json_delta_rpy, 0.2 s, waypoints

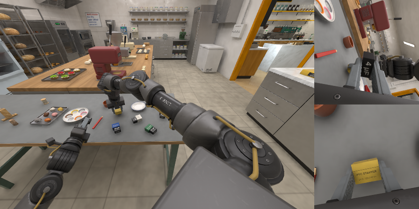R 753 -305 881, 24 -8 -97, -33 -94 0, 44. L 669 -94 978, 78 -63 0, -31 -39 87, 19. Camera 112 -63 1391, 56 -58 -59, -72 -69 0

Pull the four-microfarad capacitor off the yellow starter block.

{"right": {"position": {"x": -0.4, "y": -0.4, "z": -11.0}, "rotation": {"roll": -0.1, "pitch": -0.3, "yaw": -0.1}, "grip": 0.31}, "left": {"position": {"x": -0.7, "y": 0.0, "z": 0.5}, "rotation": {"roll": 0.0, "pitch": -0.1, "yaw": 0.0}, "grip": 0.00}}
